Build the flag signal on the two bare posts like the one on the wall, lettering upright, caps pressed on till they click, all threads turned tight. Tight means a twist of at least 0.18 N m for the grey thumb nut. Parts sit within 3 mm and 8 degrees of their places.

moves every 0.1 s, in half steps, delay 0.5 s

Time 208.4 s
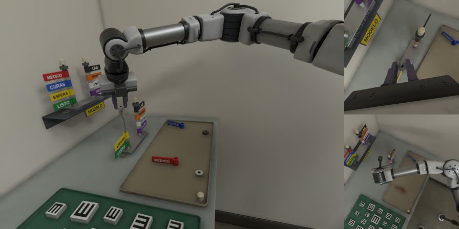C523 R453554395480589541591501542023e550491396

R500510500
R500510500
R500512500
R500512500
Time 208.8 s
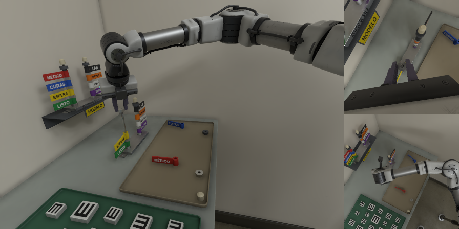C523 R453557395480589541591501542023e550493396

R500510500
R500510500
R500510500
R502508500
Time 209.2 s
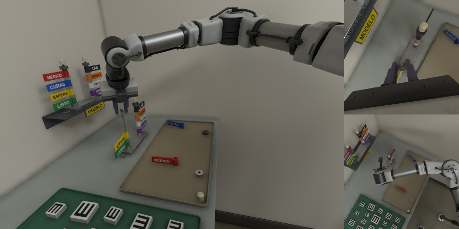C523 R453559395480589541591501542023e549493396

R504506501
R502502502
R497502504
R498504500
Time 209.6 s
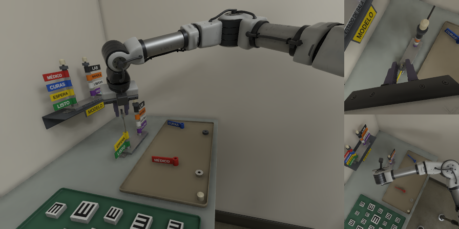C523 R453561395480589541591501542023e549495396

R503504496
R502506498
R500506502
hold
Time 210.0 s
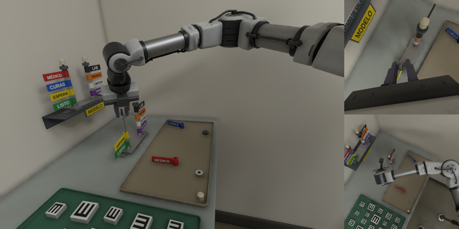C523 R453562395479589541591502542023e549495396

hold
R500500502
hold
R500502502
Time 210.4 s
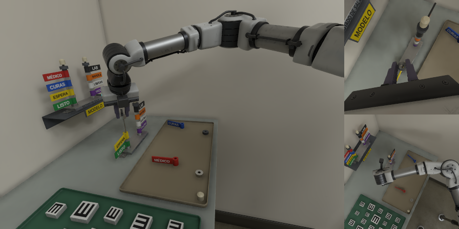C523 R453563394479589541591502542023e549495396

R500512500
R498526498
R498542498
R500550498
R500546500
R500538500
R500526500
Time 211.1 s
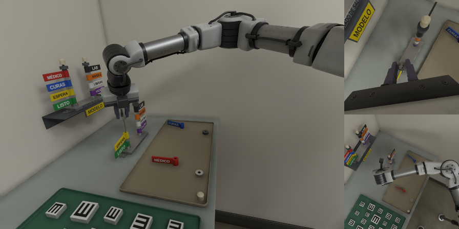C523 R453564395480589541591502542022e549496396

R500518500
R500514500
R500512500
R500508500
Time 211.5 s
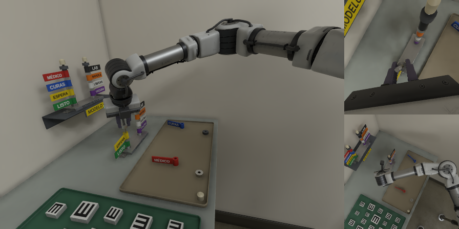C523 R453573394480589541591501542022e548501397

hold
R500504500
R500498500500500500510
hold
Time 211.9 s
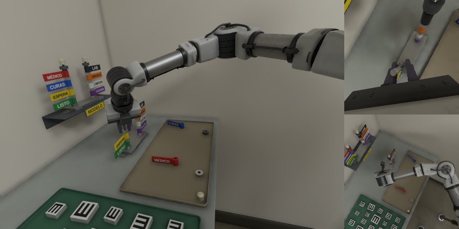C523 R453578394480589541591501542023e547503397

R500498500
hold
hold
hold
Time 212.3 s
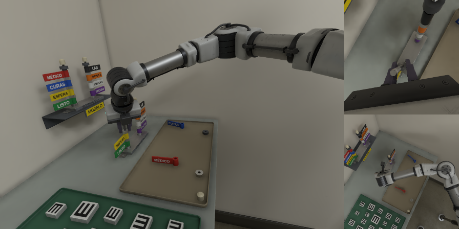C523 R453578394480589541591501542022e547503397

R505488487
R514474474
R535460468496500497500
R558454475491498494500
R579474514485494493500
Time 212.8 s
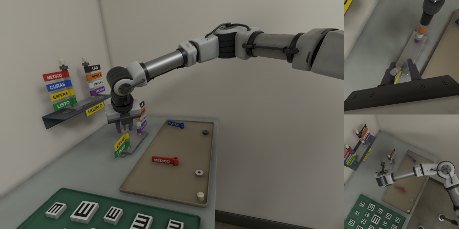C523 R453577394479589541591501542032e547503397

R590502560480492490500
R595520585478492489500
R594524589478492489500
R594522587478490487500
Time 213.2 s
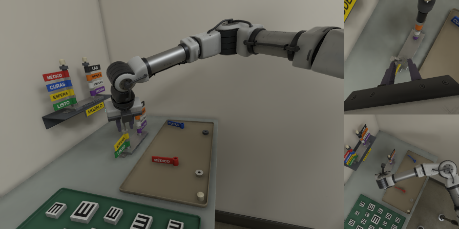C523 R457572390480589540591501542032e550500397

R594522589478490487500
R594524589479492485500
R592524589479492485500
R583528581480492488500
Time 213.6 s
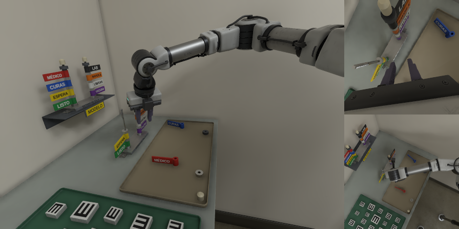C523 R475571399484595528588502547032e569498406

R573532570484492489500
R546538544489496492500
R521538519
R504530503
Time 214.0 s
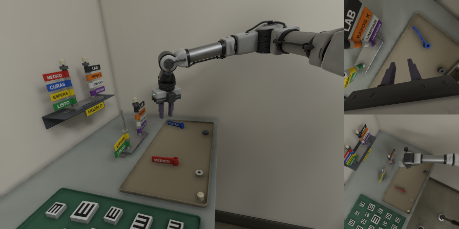C523 R495575418491599511585502552032e588503410

R500518500
R500508500
hold
hold
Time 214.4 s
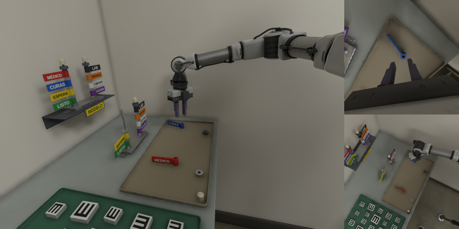C523 R510583433499600498583502556032e595509411

R500498500500498500500
hold
hold
R500516500
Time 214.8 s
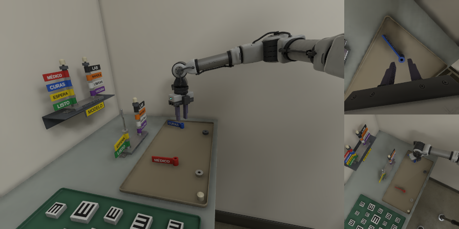C523 R510587434499600498583502556032e595510411

R500530500
R500536500
R500534500
R500524500
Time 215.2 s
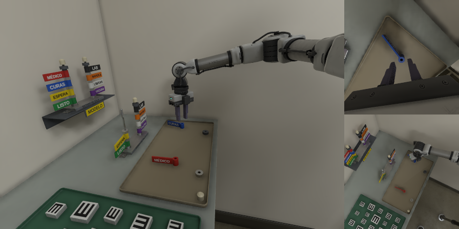C523 R510587434499600499582502557032e595510411

R500514500
R500506500
hold
hold
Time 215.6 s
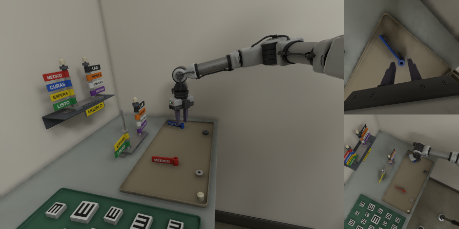C523 R510593434499600498582502557032e595513411

R500500500500500500468
hold
hold
hold
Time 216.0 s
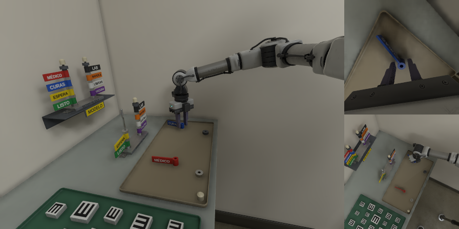C523 R510595434499600498582502557032e594515411

hold
hold
hold
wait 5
R500484500
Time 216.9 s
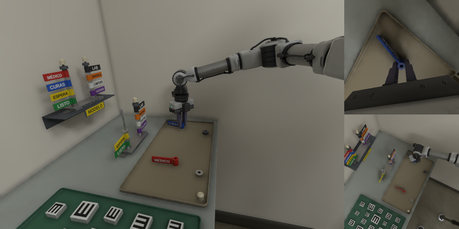C523 R510595434499600498582502557018e594515411

R498464500
R489438492500490500500
R478420479500478500500
R458418459500458500500
R439424440500438500500
R426432432500426500500
R423436427500422500500
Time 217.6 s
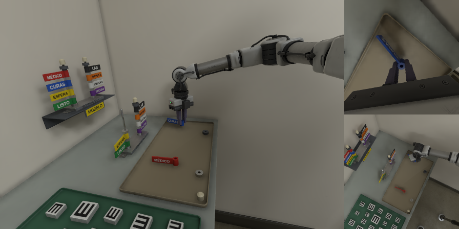C523 R510590433499600499582502558018e594513411

R421438426500422500500
R421438426500420500500
R421440426500420500500
R421440426500420500500
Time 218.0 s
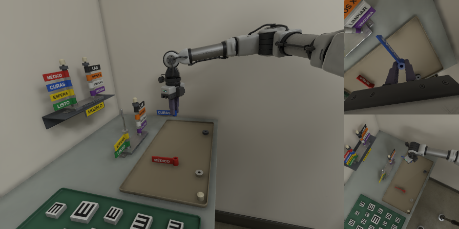C523 R500573423499600499555501583018e589505410

R419440428498420500500
R417444436500420500500
R412464459500422500500
R413486484500430500500
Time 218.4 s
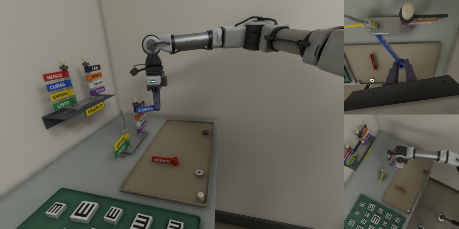C523 R481558406499600499491501600018e570498406

R436510501500452502500
R466524505500474502500
R489522506
R497516504
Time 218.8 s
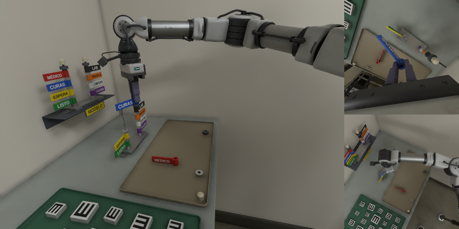C523 R463547393500600499437501577018e552495398

hold
hold
hold
hold
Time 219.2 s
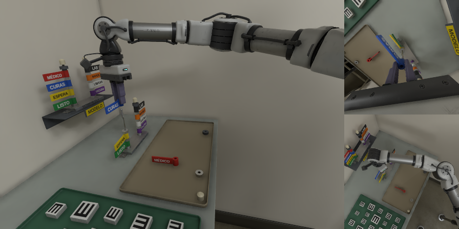C523 R454549393500600498420501560018e543498393

hold
R500502500
R500506500
R500510500
R500512500
R500512500
R500510500
